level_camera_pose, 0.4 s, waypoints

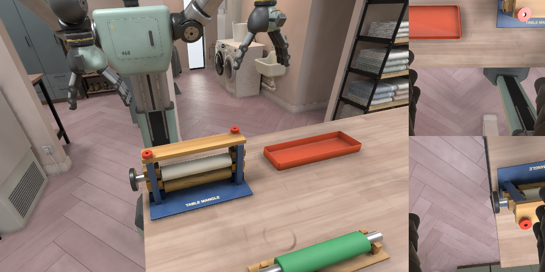R -303 212 564, 0 100 0, 98 0 18, 126, tips 0 -75 145, 23 74 147, 0 74 147, -23 74 147. L 164 154 675, 0 100 0, -98 0 -18, 126, tips 0 76 145, 23 -74 147, 0 -74 147, -23 -74 147. Base. Camera 544, -3 52 86, 100 5 0
R424553391500600500598500518126t500500500i500500500m500500500r500500500 L541538419500600500402500482126t500500500i500500500m500500500r500500500 B500500500

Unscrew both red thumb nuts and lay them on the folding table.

R426553391500600500598500518126 L543539419500600500402500482126 B519587421
